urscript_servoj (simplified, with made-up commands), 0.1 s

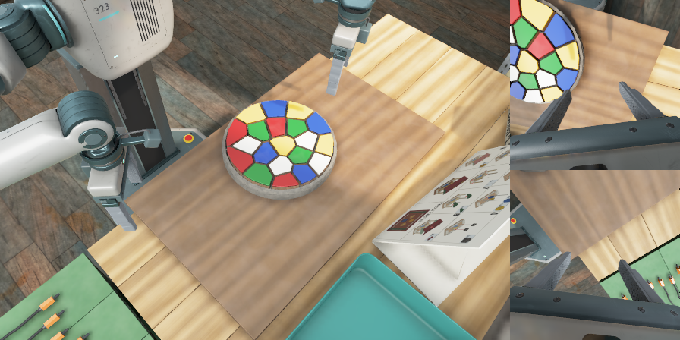R joints 97 56 -82 127 -79 98 24, 472 -274 165, 0 0 -100, 74 -67 0, 100. L joints 95 55 -82 112 98 -100 80, 546 310 166, 0 -1 -100, -38 92 -1, 100. Torso joints 666. Base. Camera 917 -363 879, -38 38 -84, 71 70 0
right: servoj([1.6970, 0.9856, -1.4381, 2.2110, -1.3724, 1.7181, 0.4113])
right: rq_move(56)
left: servoj([1.6655, 0.9651, -1.4300, 1.9563, 1.7086, -1.7465, 1.4009])
left: rq_move(56)
set_torso([0.666])
set_base([0.000, 0.000, 0.0000])

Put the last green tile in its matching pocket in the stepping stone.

right: servoj([1.6963, 0.9854, -1.4388, 2.2100, -1.3735, 1.7186, 0.4102])
left: servoj([1.6548, 1.0234, -1.4257, 1.9444, 1.6936, -1.7570, 1.3298])
